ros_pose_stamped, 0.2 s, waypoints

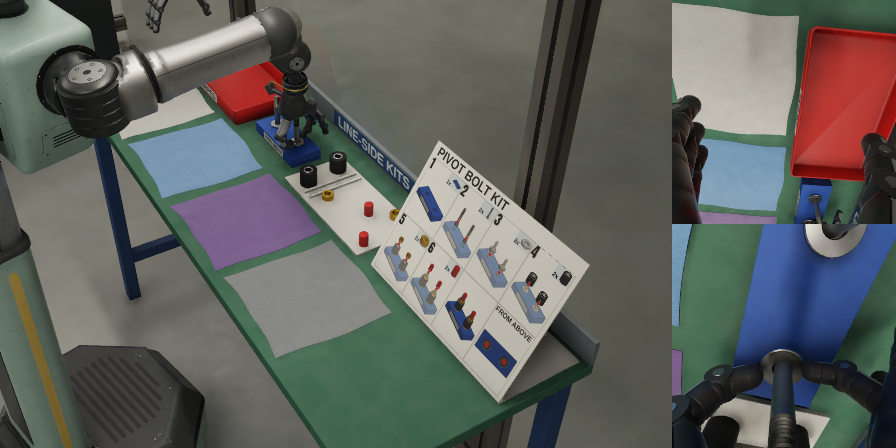R 620 -120 37, 1 0 -100, 99 16 1, 28, tips 0 -25 129, 23 91 139, 0 21 130, -23 82 143. L 597 302 221, -1 0 -100, 98 -20 -1, 126, tips 0 76 145, 23 -74 147, 0 -74 147, -23 -74 147. Base. Camera -493 -1448 1224, 52 56 -64, 73 -68 0
right_pose: {position: {x: 0.6196, y: -0.1202, z: 0.0370}, orientation: {x: 0.647, y: 0.763, z: 0.003, w: 0.001}}
right_gripper: {position: 0.0280}
right_thumb: {thumb_x: 0.0000, thumb_y: -0.0249, thumb_z: 0.1293}
right_index: {index_x: 0.0230, index_y: 0.0908, index_z: 0.1388}
right_middle: {middle_x: 0.0000, middle_y: 0.0208, middle_z: 0.1304}
right_ring: {ring_x: -0.0230, ring_y: 0.0818, ring_z: 0.1429}
left_pose: {position: {x: 0.5973, y: 0.3023, z: 0.2205}, orientation: {x: -0.775, y: -0.632, z: 0.003, w: 0.001}}
left_gripper: {position: 0.1261}
left_thumb: {thumb_x: 0.0000, thumb_y: 0.0757, thumb_z: 0.1449}
left_index: {index_x: 0.0230, index_y: -0.0740, index_z: 0.1466}
left_middle: {middle_x: 0.0000, middle_y: -0.0740, middle_z: 0.1466}
left_ring: {ring_x: -0.0230, ring_y: -0.0740, ring_z: 0.1466}
base: {forward: 0.0000, left: 0.0000, turn_left: 0.000}

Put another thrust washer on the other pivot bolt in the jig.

right_pose: {position: {x: 0.6202, y: -0.1203, z: 0.0351}, orientation: {x: 0.647, y: 0.763, z: 0.003, w: 0.002}}
right_gripper: {position: 0.0132}
right_thumb: {thumb_x: 0.0000, thumb_y: -0.0213, thumb_z: 0.1278}
right_index: {index_x: 0.0230, index_y: 0.0906, index_z: 0.1393}
right_middle: {middle_x: 0.0000, middle_y: 0.0150, middle_z: 0.1277}
right_ring: {ring_x: -0.0230, ring_y: 0.0818, ring_z: 0.1428}
left_pose: {position: {x: 0.5973, y: 0.3022, z: 0.2205}, orientation: {x: -0.775, y: -0.632, z: 0.003, w: 0.002}}
